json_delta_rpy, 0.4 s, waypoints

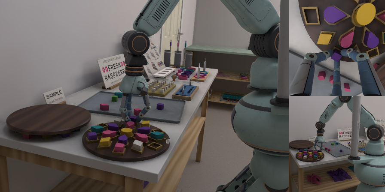R 355 330 37, 0 0 -100, 95 32 -1, 23, tips 0 -19 147, 18 10 146, -16 9 147. Base. Camera -58 1112 365, 41 -87 -27, -89 -44 5

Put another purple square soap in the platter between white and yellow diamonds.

{"arm": {"position": {"x": 0.0, "y": 0.0, "z": 0.1}, "rotation": {"roll": 0.0, "pitch": 0.0, "yaw": 0.5}, "grip": 0.21, "thumb": {"thumb_x": 0.0, "thumb_y": -3.3, "thumb_z": 0.0}, "index": {"index_x": 3.2, "index_y": 2.0, "index_z": 0.0}, "middle": {"middle_x": -3.2, "middle_y": 2.1, "middle_z": 0.0}}, "base": {"forward": -0.5, "left": 0.3, "turn_left": 0.0}}
